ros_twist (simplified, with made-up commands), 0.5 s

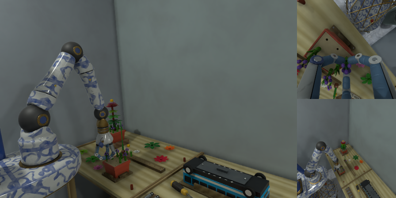R 381 26 94, 1 -1 -100, -28 96 -1, 7, tips 0 -12 132, 10 6 133, -9 5 133. Base. Camera -190 -902 599, 69 70 -18, 70 -71 -6

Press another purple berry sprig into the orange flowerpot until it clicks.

twist: {linear: {x: 0.000, y: 0.000, z: -0.010}, angular: {x: 0.00, y: 0.00, z: 0.00}}
gripper: {position: 0.000}
thumb: {thumb_x: 0.000, thumb_y: 0.002, thumb_z: -0.001}
index: {index_x: -0.004, index_y: -0.002, index_z: -0.002}
middle: {middle_x: 0.004, middle_y: -0.002, middle_z: -0.003}
cmd_vel: {linear: {x: 0.000, y: 0.000}, angular: {z: 0.000}}
